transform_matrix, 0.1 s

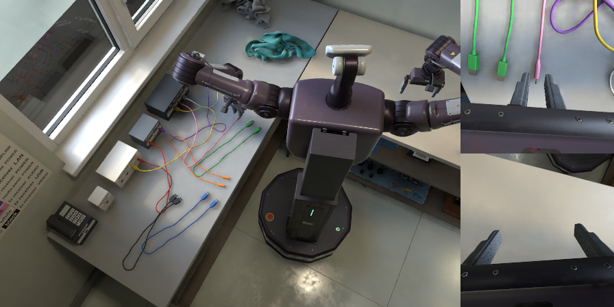R 329 -336 233, 0 0 -100, 0 100 0, 110. L 228 393 54, 0 0 -100, 46 89 0, 22. Base. Camera -653 117 1561, 40 16 -90, 20 -98 -8
right matrix: -1.000 0.000 -0.003 0.329 0.000 1.000 0.001 -0.336 0.003 0.001 -1.000 0.233; gripper: 0.110
left matrix: -0.889 0.457 0.000 0.228 0.457 0.889 -0.003 0.393 -0.002 -0.003 -1.000 0.054; gripper: 0.022
base: 0.000 0.000 0.000

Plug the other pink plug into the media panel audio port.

left matrix: -0.889 0.458 0.001 0.231 0.458 0.889 -0.001 0.392 -0.002 0.000 -1.000 0.028
